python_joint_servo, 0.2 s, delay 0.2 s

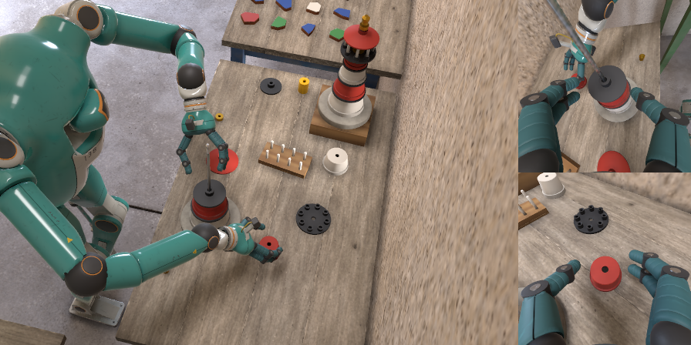R joints 73 49 -78 84 52 -23 121, 639 -89 71, 60 49 -64, 64 -77 0, 69, tips 0 -44 145, 12 43 147, -12 42 147. L joints 52 44 -34 125 -119 68 -106, 442 4 214, 33 -68 -66, -94 -16 -31, 74, tips 0 47 145, 12 -44 147, -12 -45 147. Torso joints 469. Base. Camera 730 -881 1504, -9 57 -82, 97 22 4
right.servo_j([1.268, 0.864, -1.353, 1.468, 0.905, -0.396, 2.111])
right.gripper.move(0.069)
right.move_thumb(0.000, -0.044, 0.145)
right.move_index(0.012, 0.043, 0.147)
right.move_middle(-0.012, 0.042, 0.147)
left.servo_j([0.913, 0.761, -0.591, 2.178, -2.069, 1.195, -1.858])
left.gripper.move(0.074)
left.move_thumb(0.000, 0.047, 0.145)
left.move_index(0.012, -0.044, 0.147)
left.move_middle(-0.012, -0.045, 0.147)
torso.move(0.469)
base.move(0.000, 0.000, 0.000)

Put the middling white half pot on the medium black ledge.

right.servo_j([1.269, 0.864, -1.353, 1.468, 0.905, -0.396, 2.111])
right.gripper.move(0.070)
right.move_middle(-0.012, 0.043, 0.147)
left.servo_j([0.868, 0.867, -0.474, 2.132, -2.006, 1.191, -1.813])
left.gripper.move(0.082)
left.move_thumb(0.000, 0.050, 0.145)
left.move_index(0.012, -0.049, 0.147)
left.move_middle(-0.012, -0.049, 0.147)
